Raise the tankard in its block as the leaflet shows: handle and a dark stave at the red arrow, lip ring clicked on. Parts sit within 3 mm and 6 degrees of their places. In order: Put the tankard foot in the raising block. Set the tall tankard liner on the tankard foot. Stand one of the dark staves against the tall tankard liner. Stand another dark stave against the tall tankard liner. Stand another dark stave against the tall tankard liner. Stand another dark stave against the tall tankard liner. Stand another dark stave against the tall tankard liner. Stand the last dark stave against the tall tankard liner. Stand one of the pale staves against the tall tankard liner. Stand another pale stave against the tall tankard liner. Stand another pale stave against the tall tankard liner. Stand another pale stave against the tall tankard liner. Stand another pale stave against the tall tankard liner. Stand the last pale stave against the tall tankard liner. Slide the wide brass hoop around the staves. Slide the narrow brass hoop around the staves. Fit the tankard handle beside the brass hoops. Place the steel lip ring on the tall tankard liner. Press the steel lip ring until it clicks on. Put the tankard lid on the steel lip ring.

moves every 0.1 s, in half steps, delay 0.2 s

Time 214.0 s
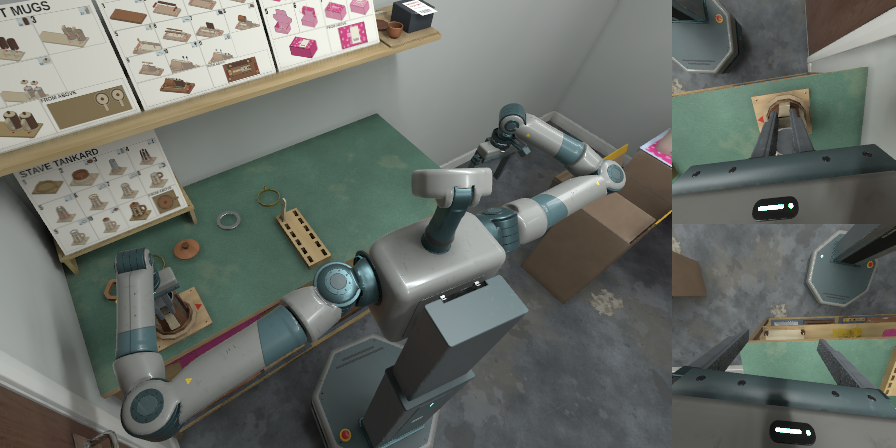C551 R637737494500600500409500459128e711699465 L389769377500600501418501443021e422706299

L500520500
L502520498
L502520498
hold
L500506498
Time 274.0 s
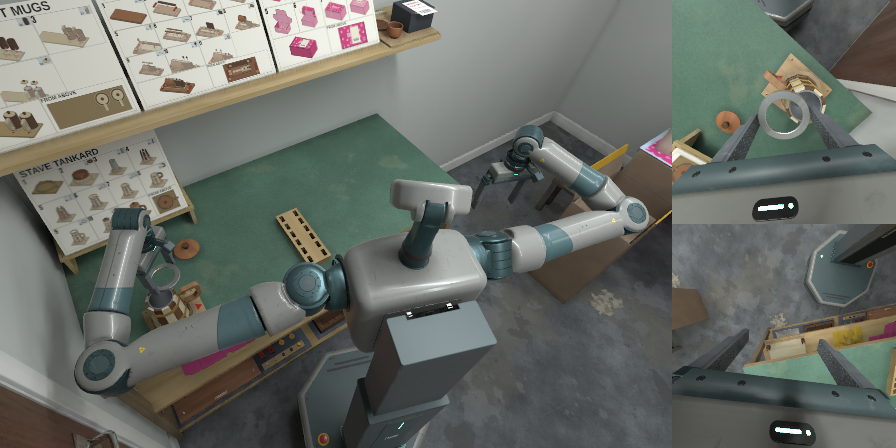C551 R641737469500600500403500476128e709699427 L381760395500600501487501401094e397709310

L499516490
hold
hold
hold
hold
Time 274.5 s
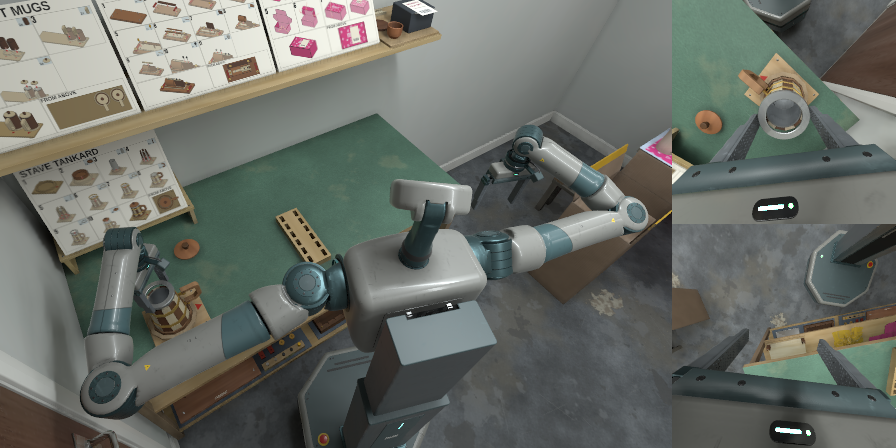C551 R641737469500600500403500476128e709699427 L379764390500600500490500400094e399709307

hold
hold
L502496500
L502496500
hold
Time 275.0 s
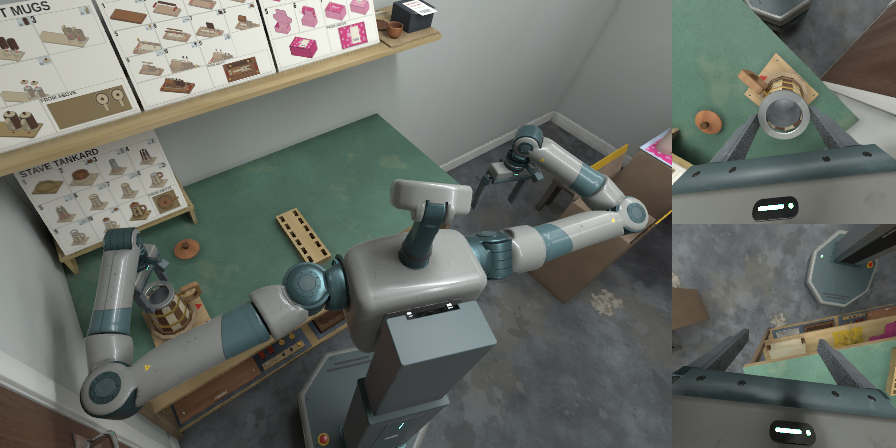C551 R641737469500600500403500476128e709699427 L379764390500600500490500400094e399709308

hold
L502510500
L502522500
L502530498
L502526498
L502524498
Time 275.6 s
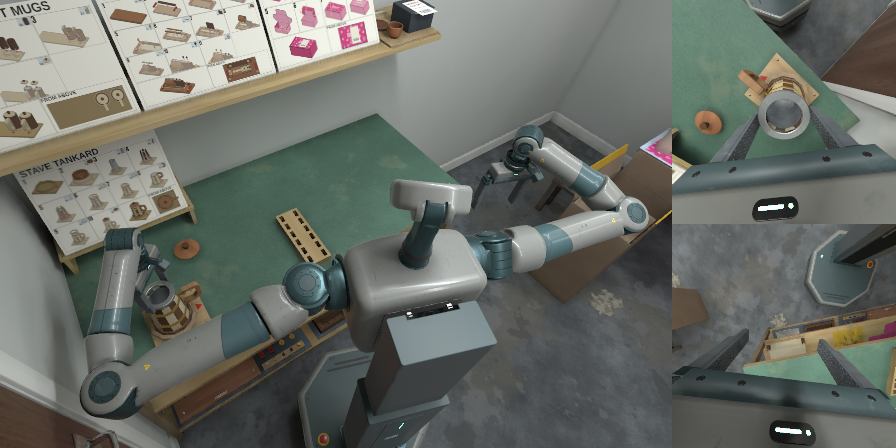C551 R641737469500600500403500476128e709699427 L380766390500600500490500400094e399709308

L502520498
L502520498
L502522498
L500524498500500500500
hold
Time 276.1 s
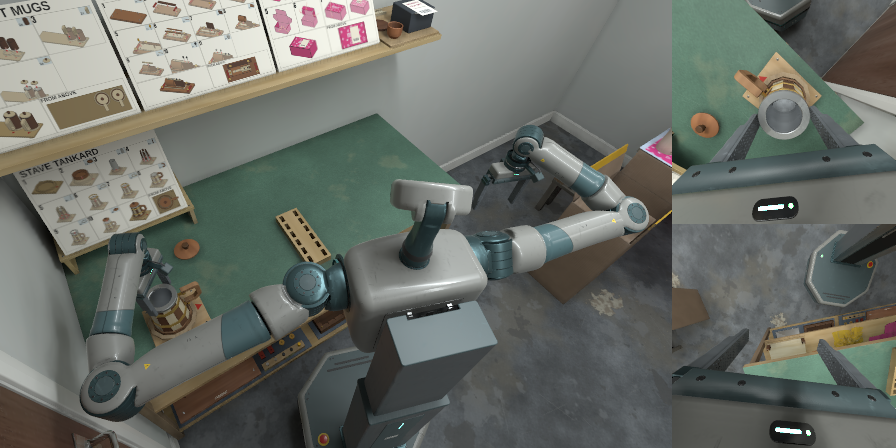C551 R642737469500600500403500476128e709699427 L380770390500600501490500400094e399709307

hold
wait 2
L500506498
L500502498
L500496498e500504500
L502492498e500508502
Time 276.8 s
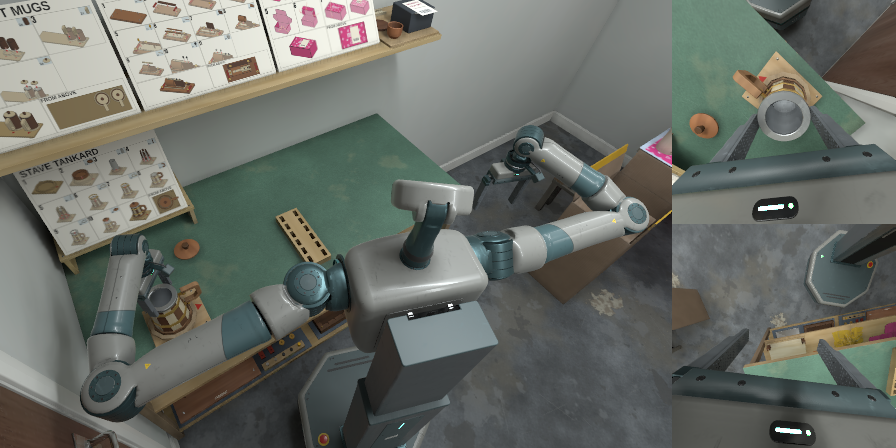C551 R642737469500600500403500476128e709699427 L380771390499600501490500401094e399709307

L502490498
hold
hold
hold
hold
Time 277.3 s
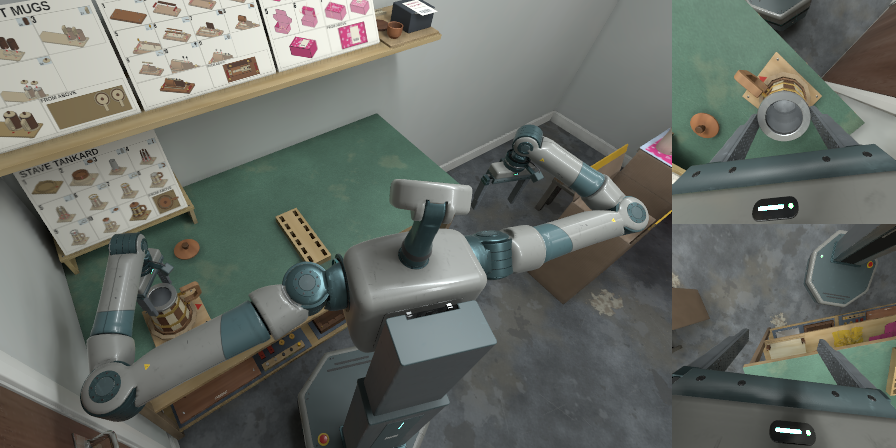C551 R641737469500600500403500476128e709698427 L380770390500600500490500401094e400710307

L500504498
L500508498
hold
hold
hold
L502500498500500498512
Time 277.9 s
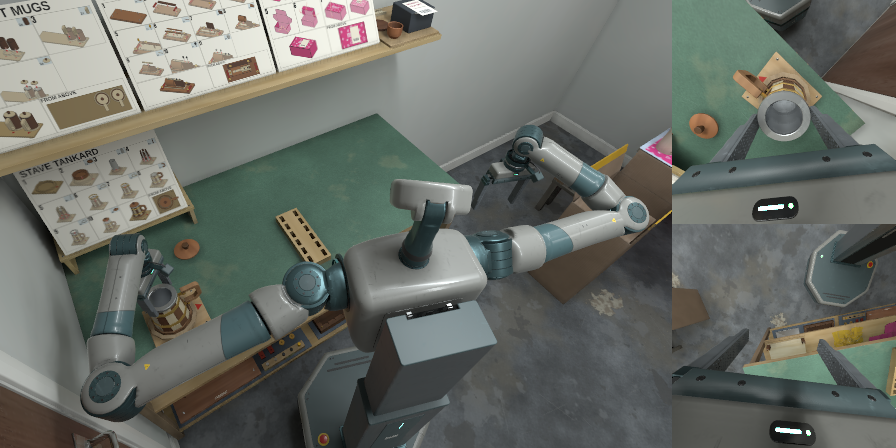C551 R641737469500600500403500476128e709698427 L380771390500600500490500400094e400710307

hold
hold
hold
hold
L500490498
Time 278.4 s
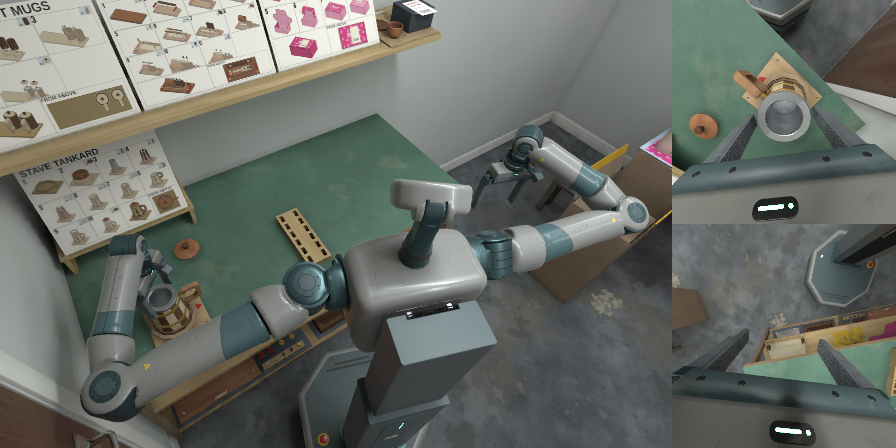C551 R641737469500600500403500476128e709698427 L380771390501600500490500400106e400710307

L500480498
L500472498
L502472498
L502480498
hold
hold
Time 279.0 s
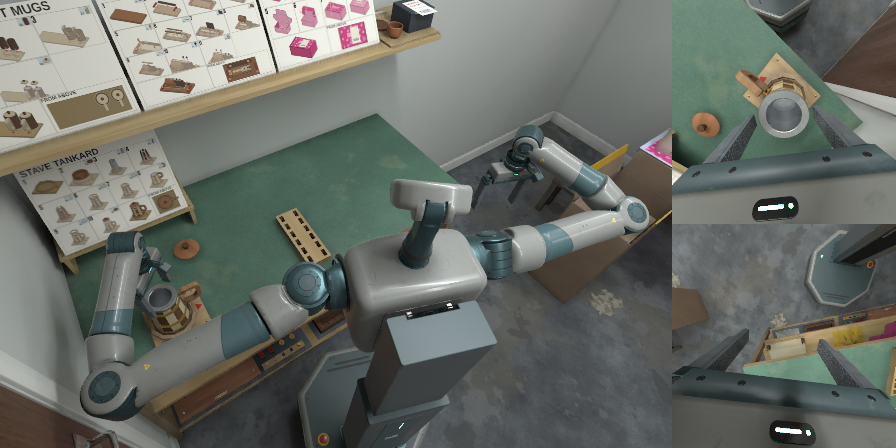C551 R641737469500600500403500476128e709698427 L380767390501600501490501400106e399709307

hold
L502498498500500500463
hold
hold
hold
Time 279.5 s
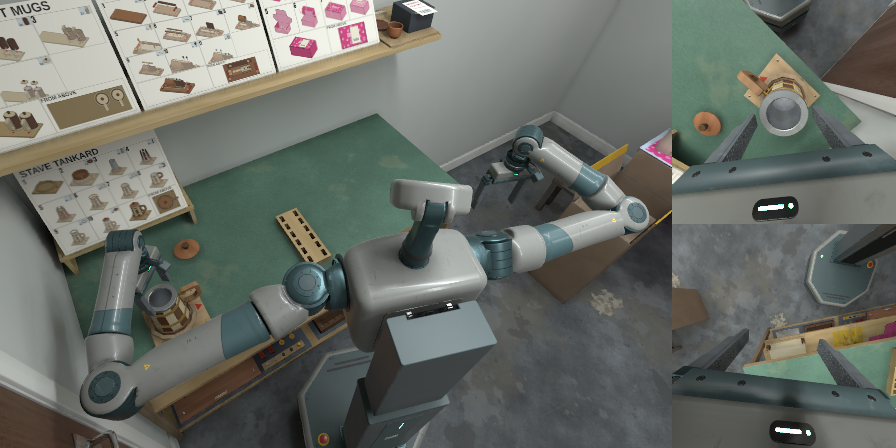C551 R641737469500600500403500476128e709698427 L380767390501600500490500400073e399709307

L500504498
L500512498
L500518498
L502520498
L502524500
L500530498
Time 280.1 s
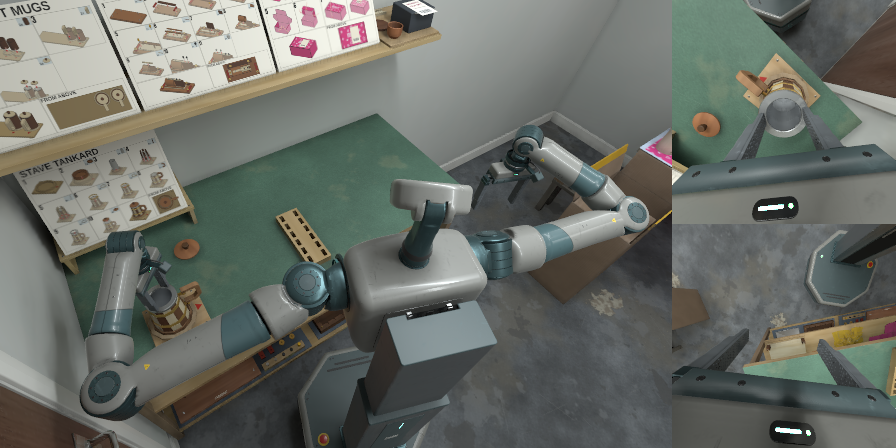C551 R641737469500600500403500476128e709698427 L380768390500600500490500400069e399709307

L500532498
hold
hold
hold
L498522498
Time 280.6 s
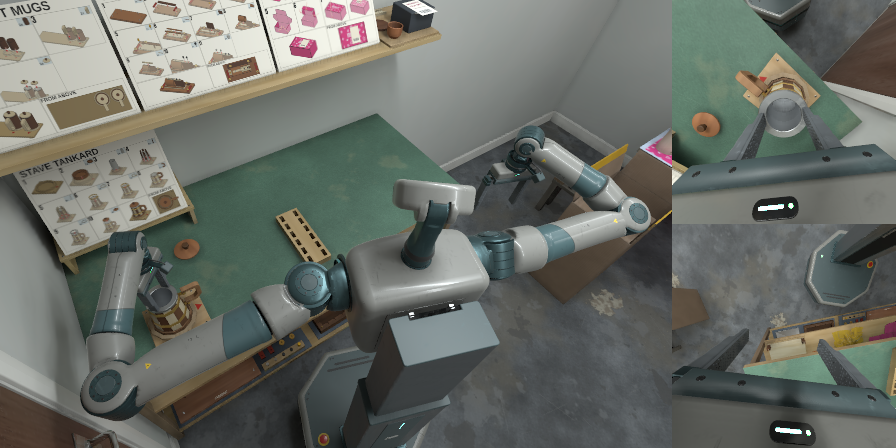C551 R642737469500600500403500476128e709698427 L380768390500600500490500400069e399708308

L500510498e504512494
L500500498
L500490498
L500488498
hold
hold
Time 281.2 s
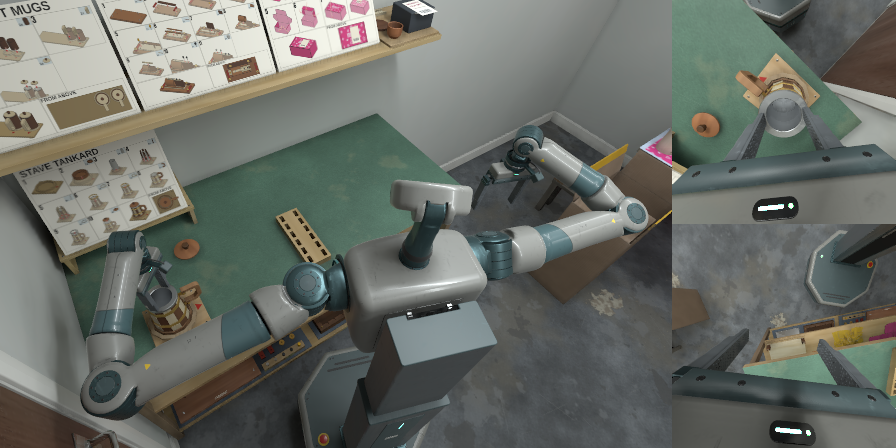C551 R641737469500600500403500476128e709699427 L380768390500600500490500401069e399710308

L502498498500500500537
hold
hold
hold
hold
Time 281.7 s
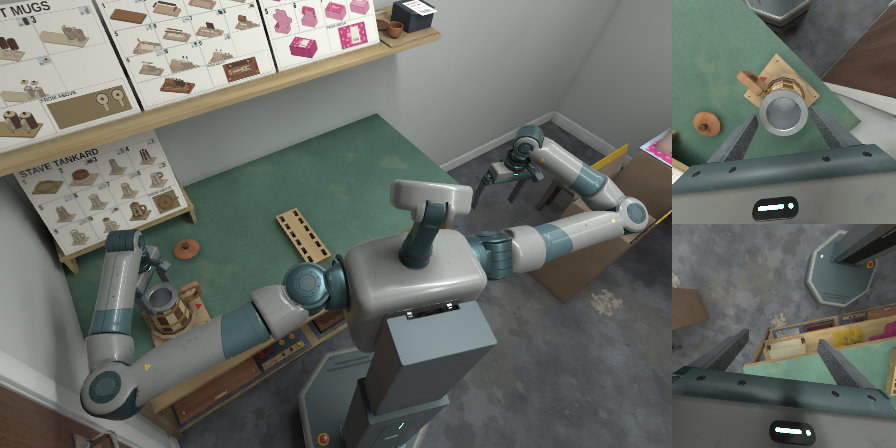C551 R641737469500600500403500476128e709699427 L380767390501600500490500400106e399709308

L502504498
L502510498
L502516498
L500516498
L500512498
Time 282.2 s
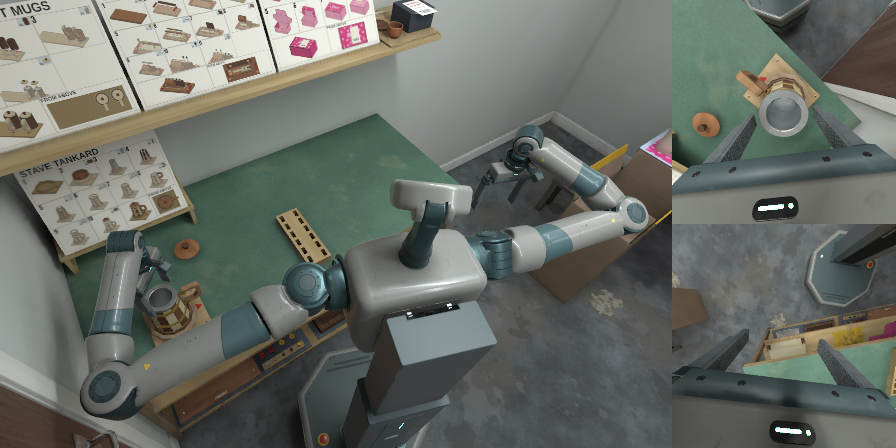C551 R641737469500600500403500476128e709699427 L380768390501600500490500400106e399709307

hold
hold
hold
L502498498500500500460
L502498498500500500460
L502498498502500500460
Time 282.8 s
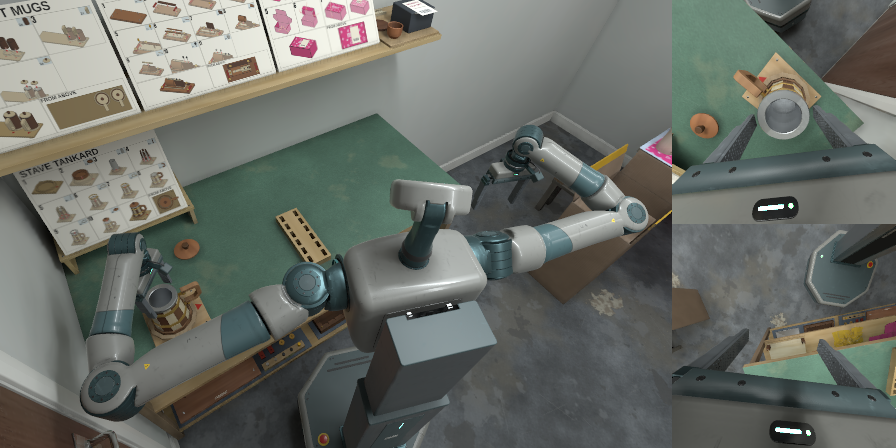C551 R641737469500600500403500476128e709699427 L380770390501600500490500400106e399709307

L502498498502500502490
L502498500500500500490
L500498500500500500490
hold
hold
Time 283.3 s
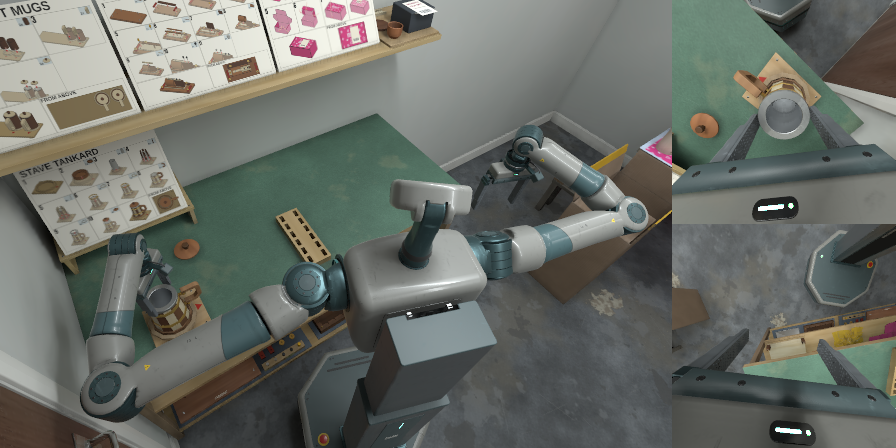C551 R641737469500600500403500476128e709699427 L380770390500600500490500400094e399709307

L502498498
hold
hold
hold
L502494498
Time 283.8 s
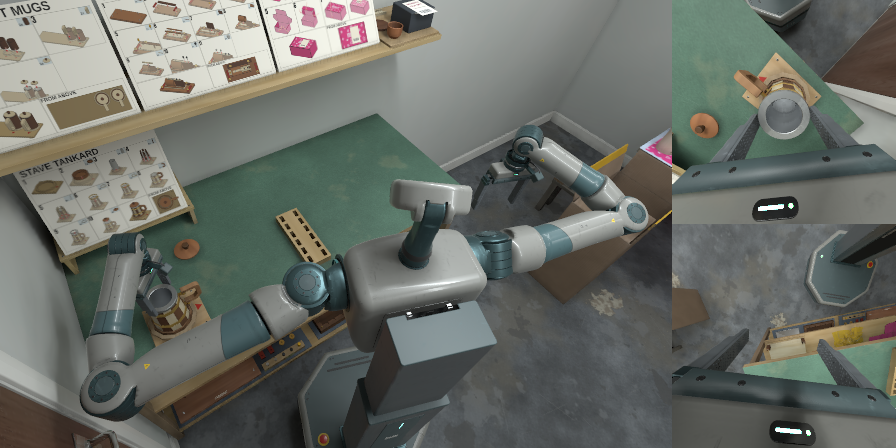C551 R641737469500600500403500476128e709699427 L380770390500600500490500400094e399709307

L500488498
hold
hold
hold
L502496500
hold
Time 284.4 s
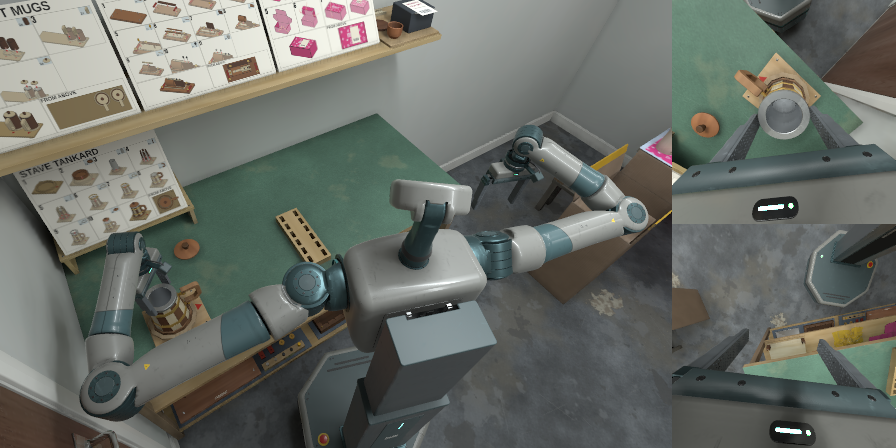C551 R641737469500600500403500476128e709699427 L380769390501600500490500400094e399709307

hold
L502502498
L500508500
hold
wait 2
L502500498502500500516
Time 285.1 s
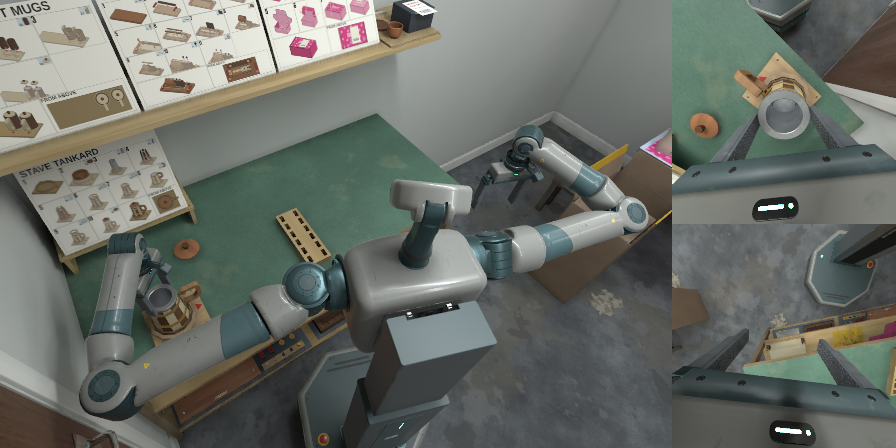C551 R641737469500600500403500476128e709699427 L380770390501600500490500400094e399709308

hold
hold
hold
L500496498
L500490498
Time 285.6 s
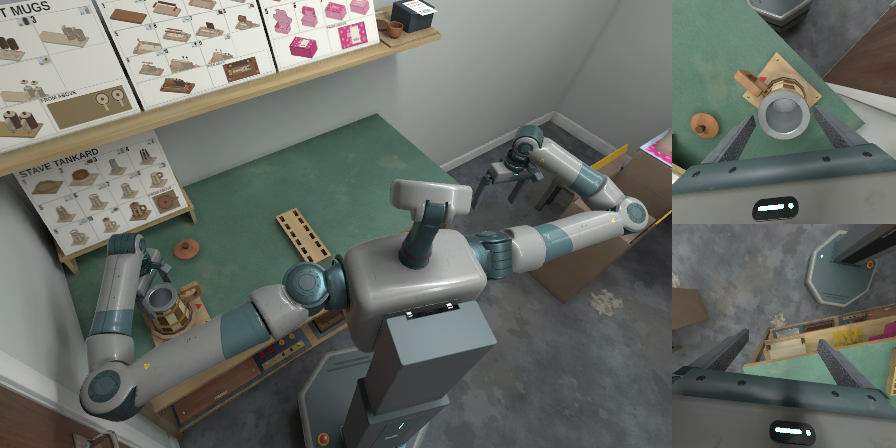C551 R641737469500600500403500476128e709699427 L380770390501600501490501400110e399709307

L500482498
L502468498
L500458506e493502512
L498456538e474492545
L492464579500500500460e456482581
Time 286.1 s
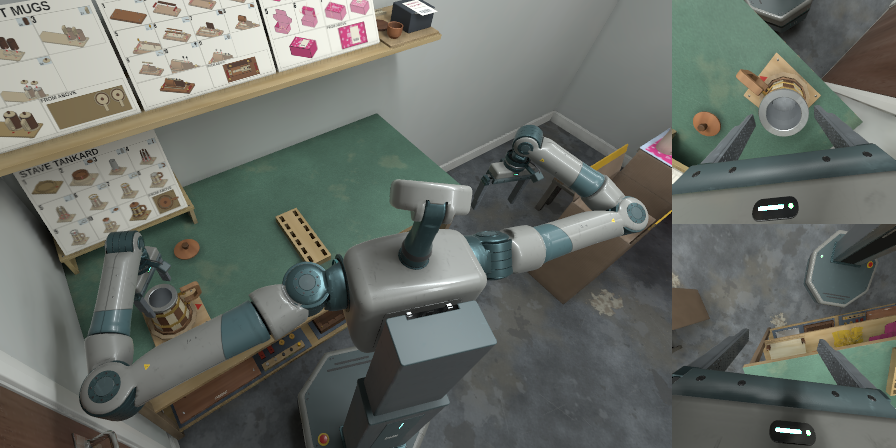C551 R641737469500600500403500476128e709699427 L380766390501600501490501400110e399709308

L489486619498500500460e444472609
L488508643500500500460
L488526653500500502476
L488536653
L488544651
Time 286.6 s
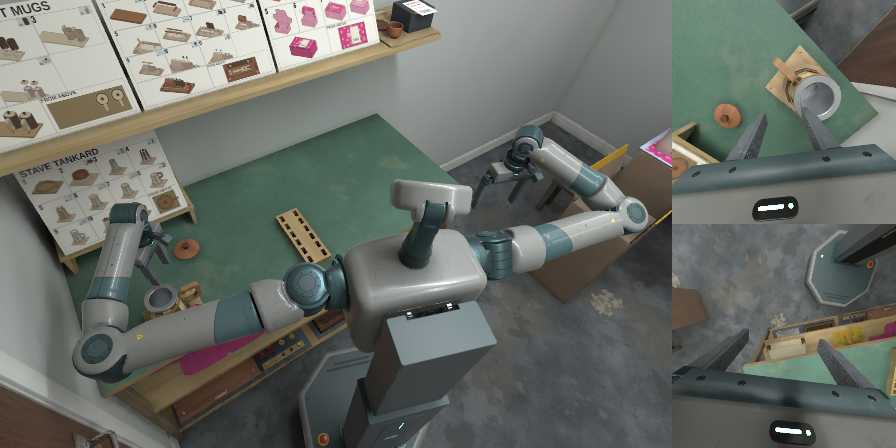C551 R641737469500600500403500476128e709699427 L377764414501600500490500400050e389703330

L486550649
L486558645
L488566639e496494646
L489580619e501500632
L491590595
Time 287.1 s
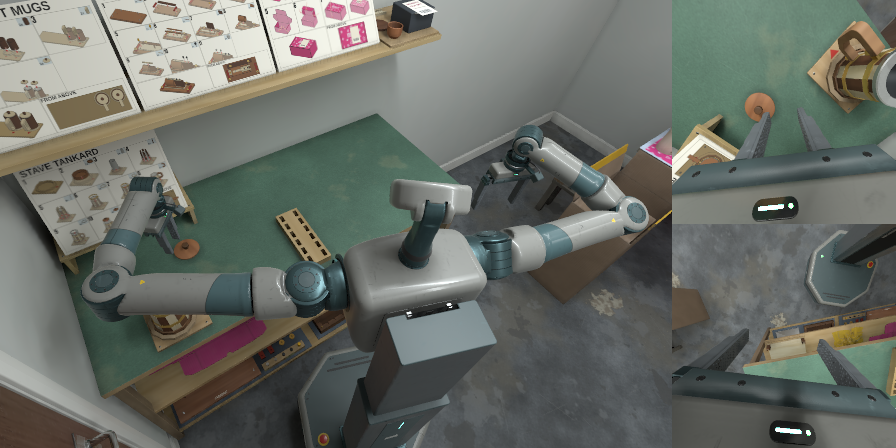C551 R641737469500600500403500476128e709699427 L375775446501600499490500400050e384700362

L493582556
L497564524502500502500
L498536504
hold
hold
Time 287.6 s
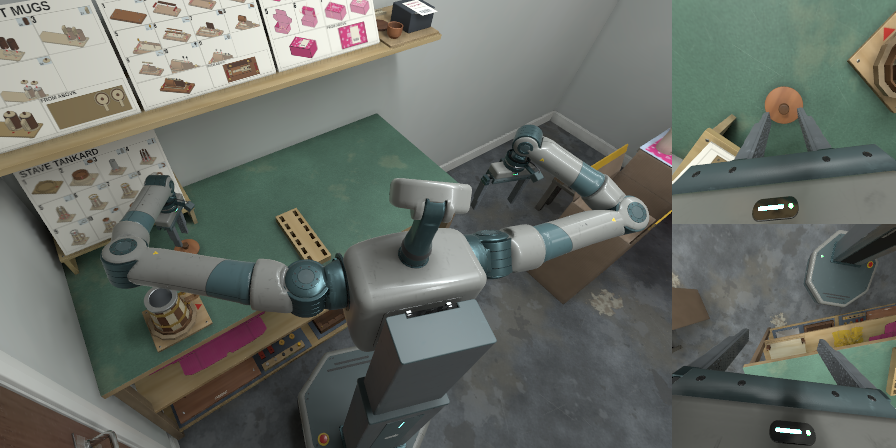C551 R641737469500600500403500476128e709698426 L374791459500600499490499401050e385702377

hold
hold
L502512498
L502524498
L502536498
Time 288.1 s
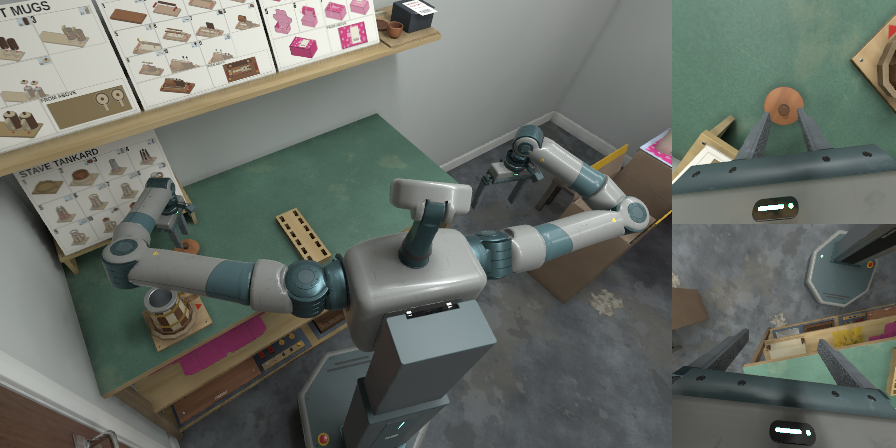C551 R641737469500600500403500476128e709698426 L374792459500600500490500401050e385702377

L502540500
L500540500
L500534498
L500522498
hold
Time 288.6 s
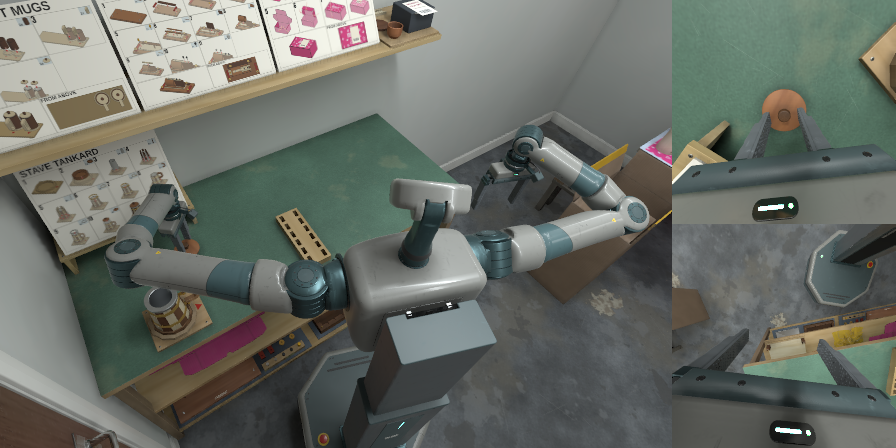C551 R641737469500600500403500476128e709698426 L374800460500600500490500401050e385705379

hold
hold
L502496498500500502460
L502496498500500502460
L500498498500500500471
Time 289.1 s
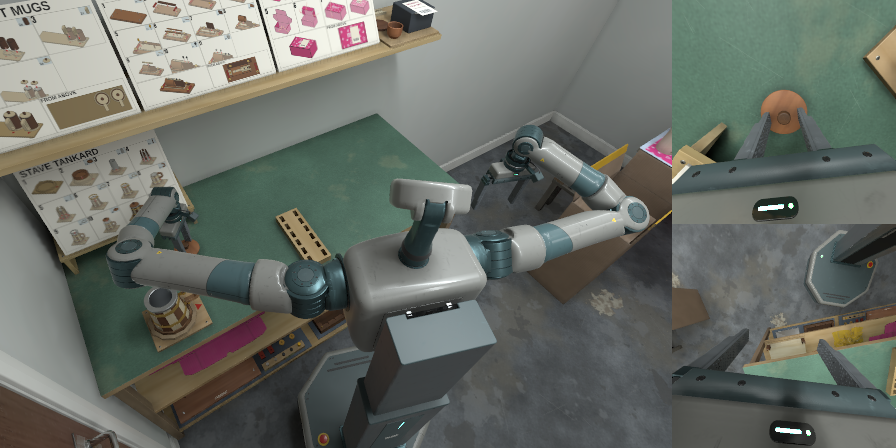C551 R641737469500600500403500476128e709698426 L374802459500600500490500401029e385706380

L500498498
hold
hold
L502480496
L503458488
L504428460
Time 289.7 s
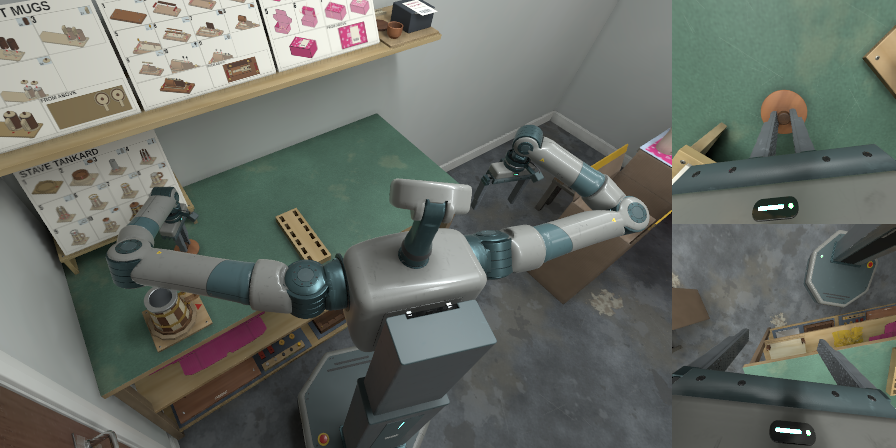C551 R641737469500600500403500476128e709698426 L374802459500600500490500401022e385705379

L508408425
L510392395
L513386379
L513384373
L513386373
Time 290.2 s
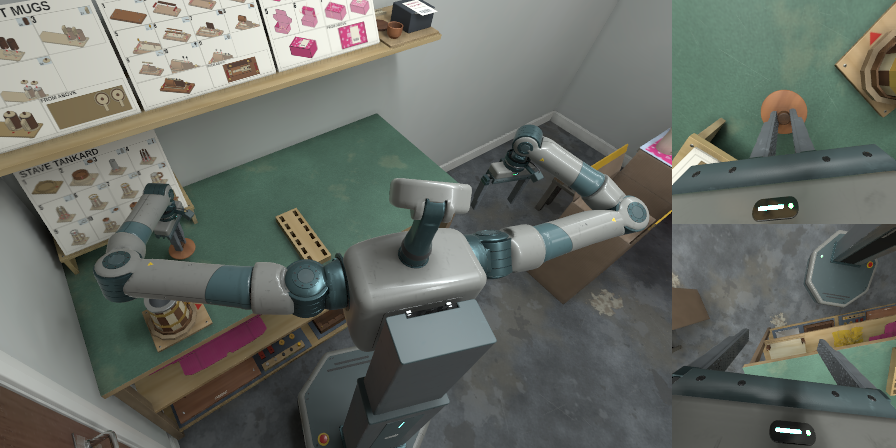C551 R641737469500600500403500476128e709698426 L375785447499600501490501401022e384701360

L513388369
L513392365e528514382
L514402357e534524382
L516418351e540536384
L516450349e548534381
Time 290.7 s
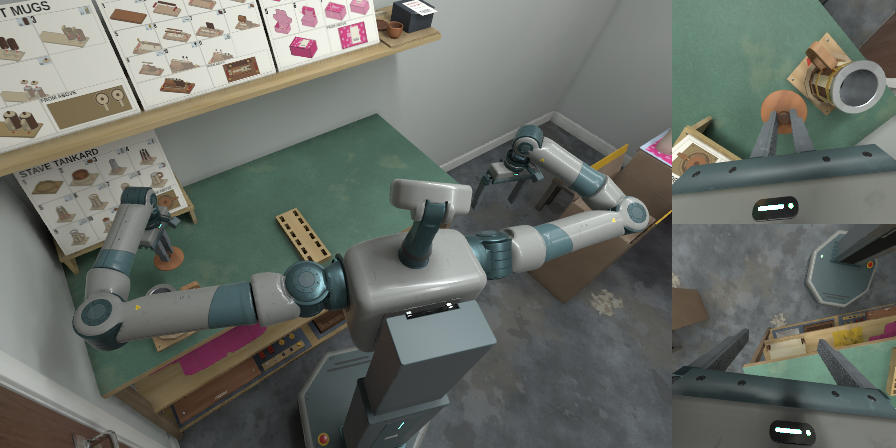C551 R641737469500600500403500476128e709699427 L377761419499600501490501400022e388703332

L514486357e554514383
L510518395e547492405
L507532438e531484442
L505526476e515490473
Le505498490
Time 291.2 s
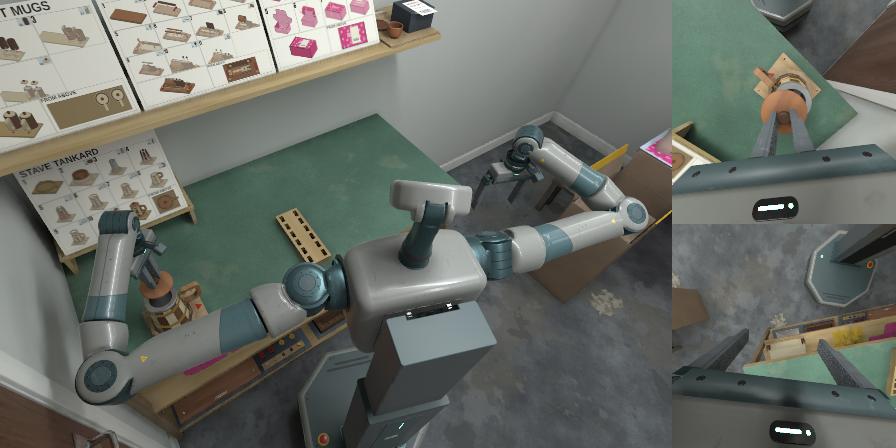C551 R641736469500600500403500476128e709698427 L379755391500600501490501400022e398705309

L502504498
hold
hold
hold
hold
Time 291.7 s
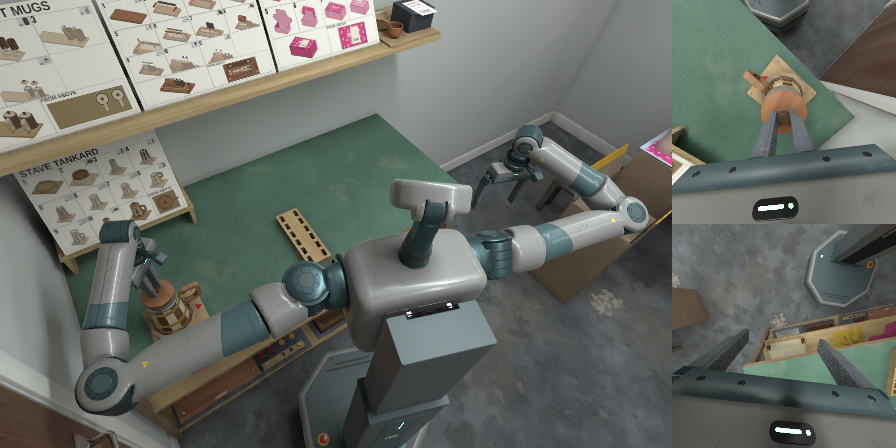C551 R641737469500600500403500476128e709698427 L380758390500600500490500401022e399705308

L500508498
L502518498
L502526498
L502524498
L500520498
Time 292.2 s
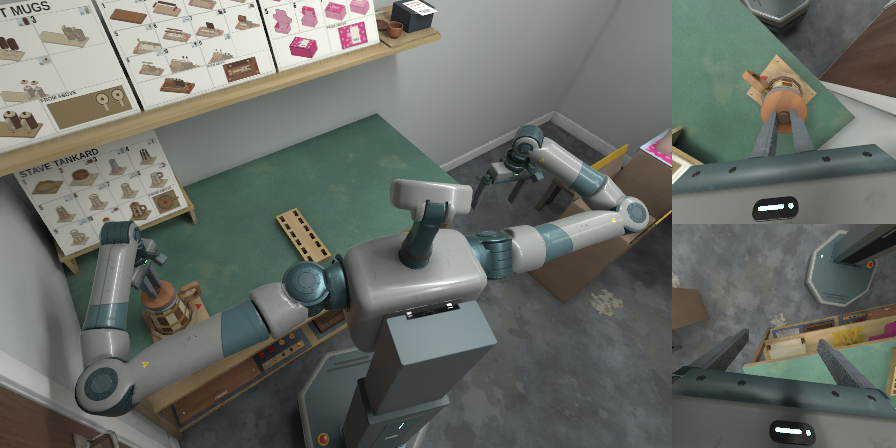C551 R641737469500600500403500476128e709698427 L380760390500600500490500400022e399705308

L500516498
L502510498
hold
hold
hold
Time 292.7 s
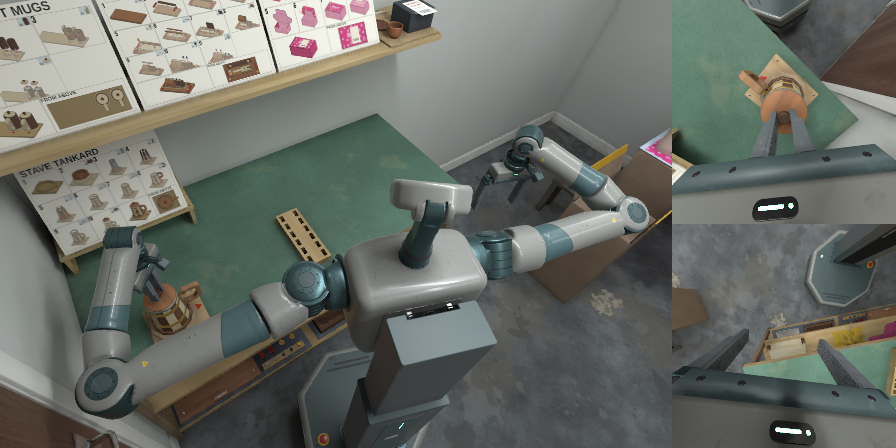C551 R641737469500600500403500476128e709698427 L380764390500600500490500401022e399705307

L500500498500500498523
hold
L500500500
hold
hold
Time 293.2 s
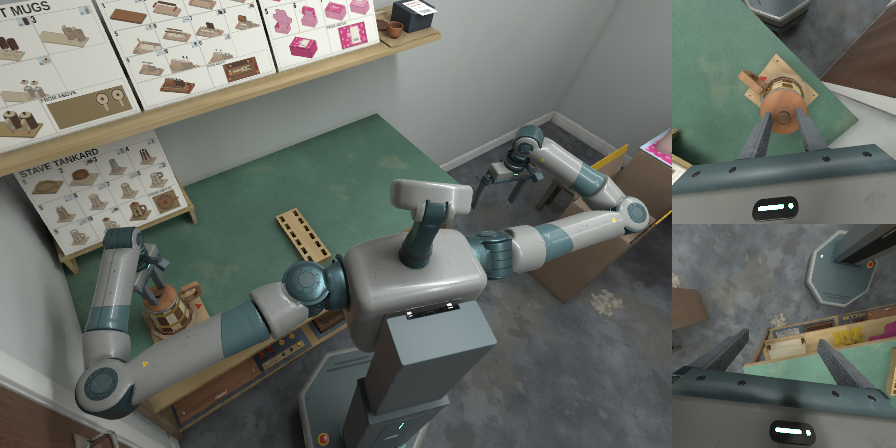C551 R641737469500600500403500476128e709698427 L380764389501600500490500400045e399705307

L502490498
L502480498
L502462498
L506446498
L524430493
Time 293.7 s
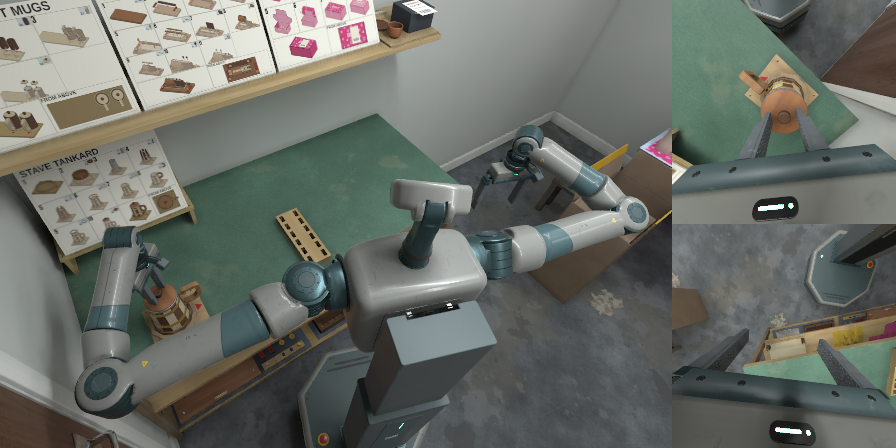C551 R641737469500600500403500476128e709698427 L380762390501600500490500400045e399704307

Re500502500 L549422485500500500540e507472488
Re500504500 L579416478500500500540e517444473
L599414473500500500537e524420467
L605418472e528410468
L599426475e530412470
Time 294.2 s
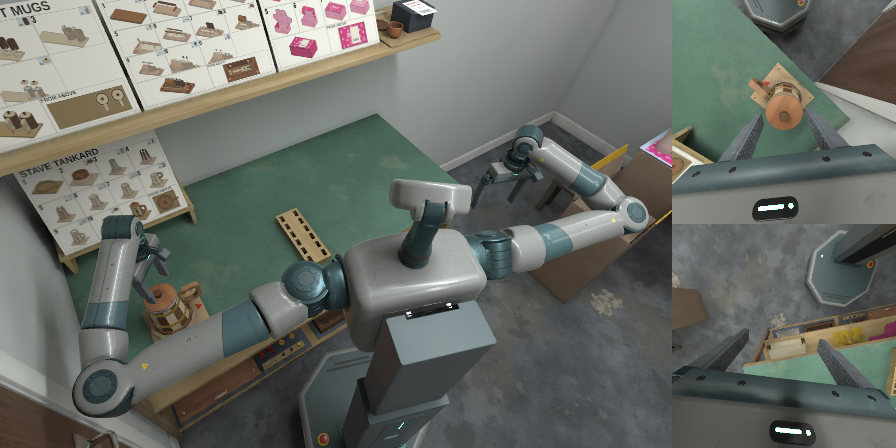C551 R641737469500600500403500476128e709699427 L388747387500600501490501400098e401697304

L577444480e529424474
L553462487e519450485
L528480492
hold
L504498496
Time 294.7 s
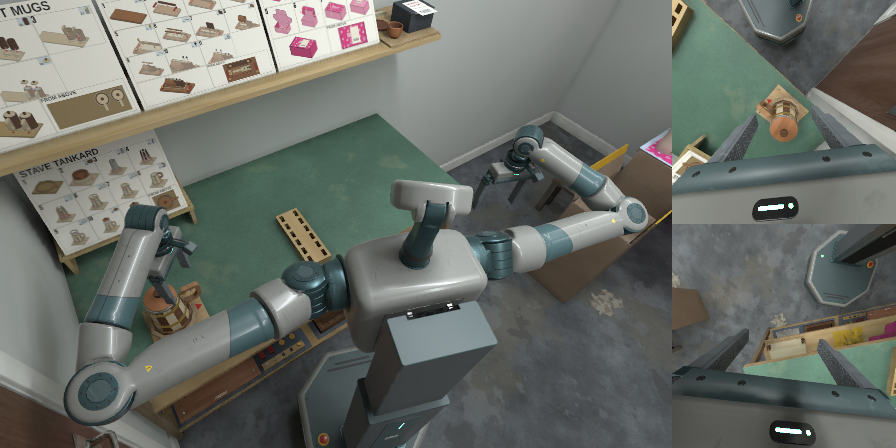C551 R642737469500600500403500476128e708699427 L406734383499600500490500401100e406683299

hold
hold
hold
hold
hold
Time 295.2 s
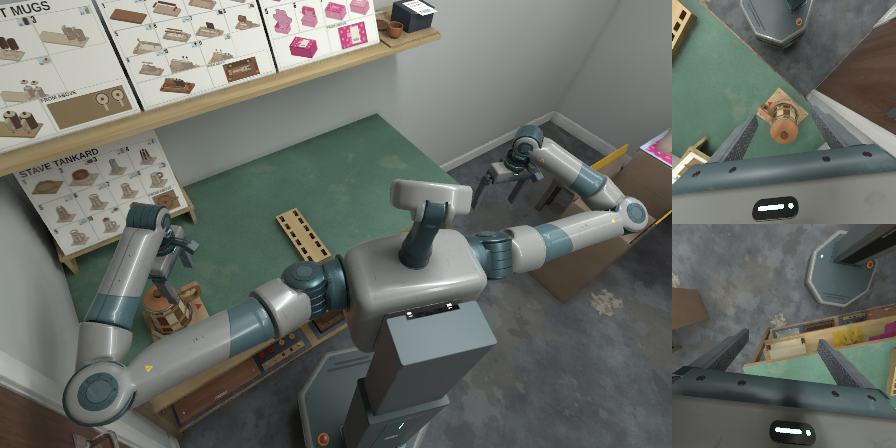C551 R641737469500600500403500476128e709699427 L407734383500600500490500401100e406683299

hold
hold
hold
hold
hold
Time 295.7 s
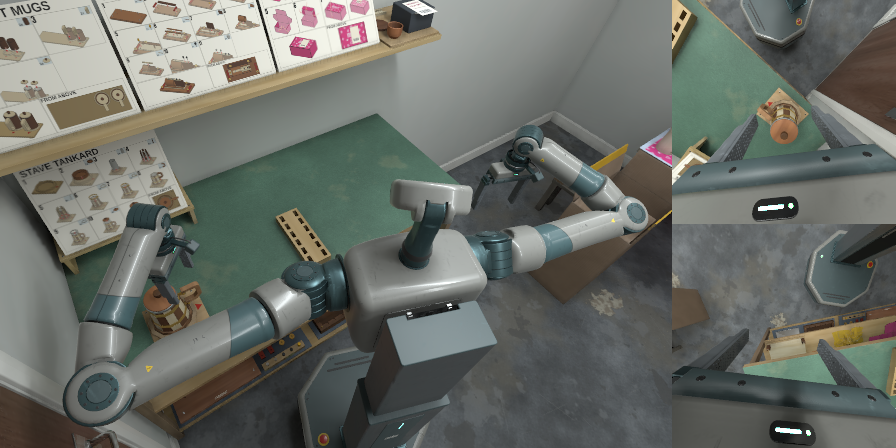C551 R641737469500600500403500476128e709699427 L407734383501600500490500400100e406683299

hold
hold
hold
hold
hold
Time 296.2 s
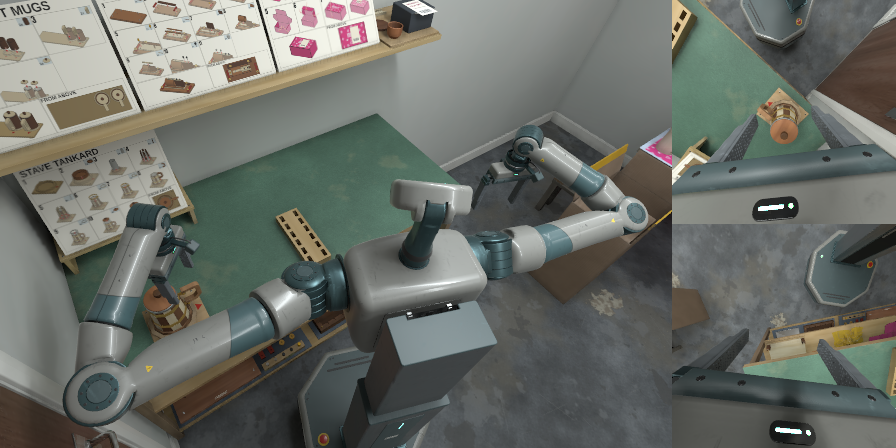C551 R641737469500600500403500476128e709699427 L407734383501600500490500400100e406683299

done
